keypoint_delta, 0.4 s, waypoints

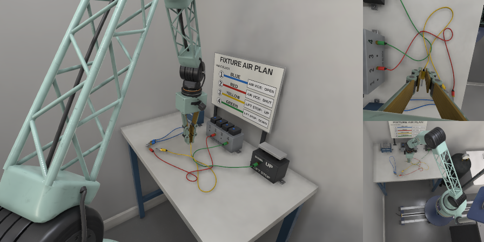R 37 555 844, -2 100 2, -87 -1 -50, 13. Camera 1485, 0 48 88, 100 0 0

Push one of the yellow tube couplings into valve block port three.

R525498502505500485508500515
